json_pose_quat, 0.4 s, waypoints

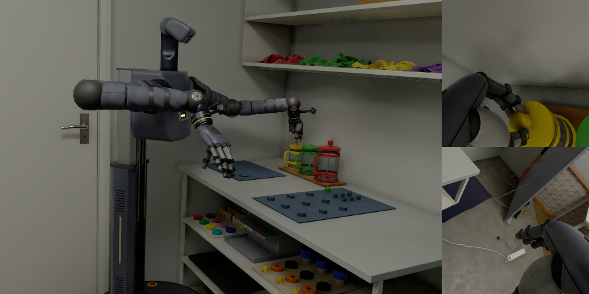R 400 -441 239, 0 0 -100, 87 -50 0, 96, tips 15 -12 123, 21 106 124, 4 106 125, -13 107 122, -28 104 102. L 511 692 170, 0 0 -100, -10 -99 0, 19, tips 15 -29 124, 24 -63 125, 6 -64 125, -10 -40 59, -21 -40 53. Base. Camera 771 -1751 565, -26 95 -19, 96 28 5
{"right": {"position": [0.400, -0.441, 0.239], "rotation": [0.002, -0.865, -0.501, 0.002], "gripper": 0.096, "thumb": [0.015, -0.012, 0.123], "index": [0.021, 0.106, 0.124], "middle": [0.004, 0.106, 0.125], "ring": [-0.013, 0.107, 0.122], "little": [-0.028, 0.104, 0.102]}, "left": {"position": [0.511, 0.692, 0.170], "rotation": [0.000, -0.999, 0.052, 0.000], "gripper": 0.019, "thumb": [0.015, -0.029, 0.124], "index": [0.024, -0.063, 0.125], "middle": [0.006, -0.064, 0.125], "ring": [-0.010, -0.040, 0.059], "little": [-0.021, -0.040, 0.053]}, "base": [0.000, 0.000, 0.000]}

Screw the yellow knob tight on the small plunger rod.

{"right": {"position": [0.400, -0.440, 0.240], "rotation": [0.001, -0.865, -0.501, 0.002]}, "left": {"position": [0.511, 0.691, 0.167], "rotation": [-0.003, -0.909, 0.418, 0.000], "gripper": 0.004, "thumb": [0.016, -0.042, 0.121], "index": [0.023, -0.055, 0.123], "middle": [0.006, -0.057, 0.123], "ring": [-0.010, -0.042, 0.056], "little": [-0.021, -0.041, 0.052]}}
